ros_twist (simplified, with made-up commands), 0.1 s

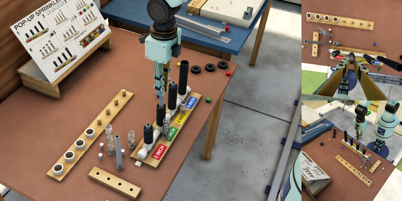R 668 -40 249, 0 0 -100, 0 -100 0, 18. Camera 251 834 1109, 34 -64 -69, -88 -47 0

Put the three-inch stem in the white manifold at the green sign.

twist: {linear: {x: -0.003, y: -0.005, z: -0.161}, angular: {x: 0.00, y: 0.00, z: 0.00}}
gripper: {position: 0.015}
